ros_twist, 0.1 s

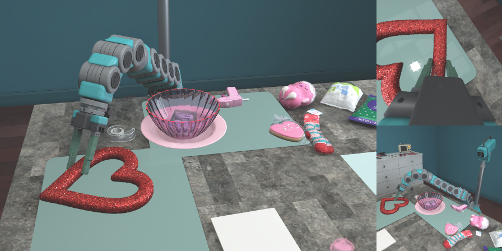R 346 -724 780, 10 -55 -83, -99 -17 0, 34. Camera 1049 -1267 1393, -49 72 -50, 82 57 1

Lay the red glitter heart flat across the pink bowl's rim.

twist: {linear: {x: -0.004, y: 0.016, z: 0.077}, angular: {x: -0.09, y: -0.06, z: 0.01}}
gripper: {position: 0.028}
